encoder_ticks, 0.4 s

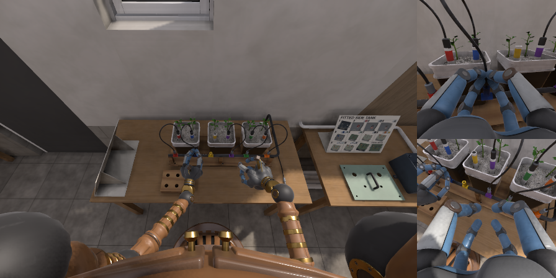R joints -14 -34 14 123 32 -45 103, 482 -200 246, 70 32 -64, -12 -83 -54, 41, tips 0 -30 179, 30 0 179, 0 30 179, -30 0 179. L joints -39 -11 9 68 36 41 106, 614 82 169, 99 -13 4, -12 -70 70, 6, tips 0 11 177, 12 -2 178, 4 -14 175, -13 4 175. Torso joints 617. Base. Head 0 57. Camera 101 -1 1116, 54 0 -84, 0 -100 0
1886,1661,2205,3450,2410,1539,3220,41,0,-30,179,30,0,179,0,30,179,-30,0,179,1606,1924,2151,2821,2458,2513,3259,6,0,11,177,12,-2,178,4,-14,175,-13,4,175,617,0,0,2048,2048,2699

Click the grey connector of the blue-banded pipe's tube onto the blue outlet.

1886,1662,2206,3450,2410,1538,3220,41,0,-30,179,30,0,179,0,30,179,-30,0,179,1598,1942,2159,2767,2435,2539,3288,0,0,-13,159,-24,0,149,0,17,152,17,0,152,616,0,0,2048,2048,2699
